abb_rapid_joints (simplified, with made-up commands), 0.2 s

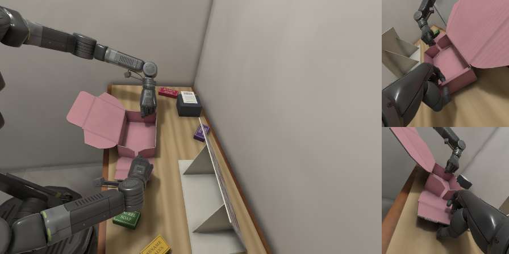R joints 54 19 -70 59 117 -51 -74, 503 19 30, -6 38 -92, 12 92 37, 24, tips 17 20 106, 17 74 107, 6 43 74, -10 40 66, -22 39 60. L joints 51 51 -55 63 108 -76 -86, 484 334 56, -1 -6 -100, -10 99 -6, 1, tips 18 -34 105, 19 -55 108, 7 -45 63, -10 -42 56, -22 -41 51. Torso joints 312. Base. Camera 576 -461 716, 14 75 -65, 98 -2 19
T_ROB_R: MoveAbsJ [54.4,19.3,-69.7,58.6,117.1,-51.0,-74.2], v10, fine, tool0;
T_ROB_R: g_MoveTo 23.9;
T_ROB_R: Set_thumb [16.6,19.7,106.4];
T_ROB_R: Set_index [16.7,73.9,107.1];
T_ROB_R: Set_middle [5.9,43.3,74.3];
T_ROB_R: Set_ring [-10.1,40.3,66.4];
T_ROB_R: Set_little [-21.6,38.9,59.7];
T_ROB_L: MoveAbsJ [51.4,50.8,-55.0,63.3,108.5,-75.8,-85.6], v10, fine, tool0;
T_ROB_L: g_MoveTo 0.9;
T_ROB_L: Set_thumb [18.4,-34.1,105.0];
T_ROB_L: Set_index [19.2,-54.7,107.7];
T_ROB_L: Set_middle [6.8,-45.2,62.9];
T_ROB_L: Set_ring [-10.0,-42.5,56.2];
T_ROB_L: Set_little [-21.7,-41.4,50.9];
Set_torso [311.8];
Set_base [0.0,0.0,0.0];

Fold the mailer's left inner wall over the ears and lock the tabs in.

T_ROB_R: MoveAbsJ [54.3,19.3,-69.5,58.5,117.2,-51.0,-74.5], v10, fine, tool0;
T_ROB_R: g_MoveTo 23.5;
T_ROB_R: Set_thumb [16.6,20.4,106.5];
T_ROB_R: Set_index [16.7,74.0,107.1];
T_ROB_R: Set_middle [5.9,43.3,74.4];
T_ROB_R: Set_ring [-9.4,40.3,65.6];
T_ROB_R: Set_little [-21.3,38.9,59.8];
T_ROB_L: MoveAbsJ [50.8,50.2,-55.3,62.3,108.3,-75.5,-86.3], v40, fine, tool0;
T_ROB_L: g_MoveTo 0.0;
T_ROB_L: Set_thumb [19.4,-44.3,98.4];
T_ROB_L: Set_index [22.7,-35.8,94.9];
T_ROB_L: Set_middle [6.8,-45.2,62.8];
T_ROB_L: Set_ring [-10.1,-42.8,56.1];
T_ROB_L: Set_little [-21.4,-41.4,50.9];
Set_base [0.1,0.1,0.0];
